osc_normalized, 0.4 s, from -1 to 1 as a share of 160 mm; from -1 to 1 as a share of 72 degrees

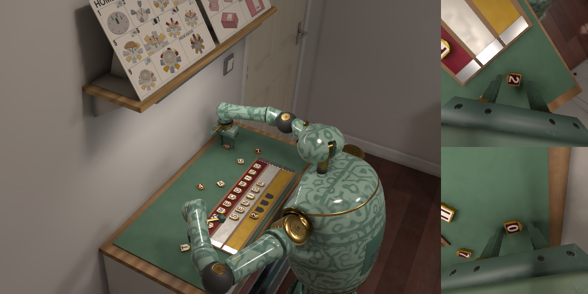R 702 -258 27, 1 -15 -99, 100 8 -1, 51. L 376 344 48, -12 -10 -99, -69 72 1, 51. Base. Camera -316 1269 1407, 45 -65 -61, -81 -59 3

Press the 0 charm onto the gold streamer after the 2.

[0.004, 0.002, -0.007, 0.000, 0.000, 0.000, 0.80, 0.000, 0.000, 0.000, 0.000, 0.000, 0.000, 0.08, 0.000, 0.000, 0.000]
